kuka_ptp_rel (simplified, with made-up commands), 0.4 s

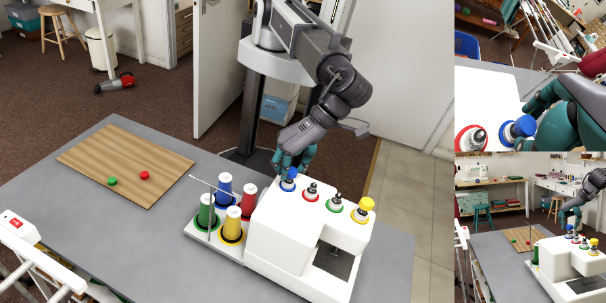R joints -40 94 167 -35 -84 76, 642 367 274, 0 0 -100, 82 -58 0, 34, tips 13 22 122, 24 71 124, 6 70 123, -7 29 67, -17 31 58. Torso joints 694. Base. Camera 1201 523 798, -65 -39 -65, -56 82 6

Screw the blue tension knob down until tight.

PTP_REL {A1 6.23, A2 0.27, A3 -51.6, A4 21.36, A5 22.20, A6 -49.78}
GRIP(35.9)
SET_thumb({thumb_x 1.5, thumb_y 2.0, thumb_z -0.1})
SET_index({index_x 0.0, index_y -1.0, index_z -0.2})
SET_ring({ring_x -0.2, ring_y 1.4, ring_z 4.4})
SET_little({little_x -0.9, little_y -0.1, little_z 4.4})
